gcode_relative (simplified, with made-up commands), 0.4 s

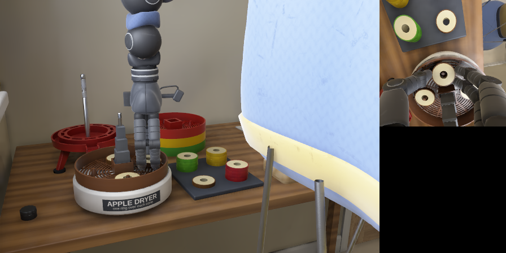R 617 103 90, 0 0 -100, -93 36 0, 48, tips 0 -35 177, 15 36 178, -15 35 178. Base. Camera -141 389 400, 85 -44 -28, -46 -89 0

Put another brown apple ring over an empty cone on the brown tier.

G91 G1 X0.1 Y-0.4 Z-3.5 A0.0 B0.0 C0.0 S47.2
M100 (thumb) 0.0 -4.8 0.7
M100 (index) 0.0 4.6 0.7
M100 (middle) 0.0 2.3 0.4
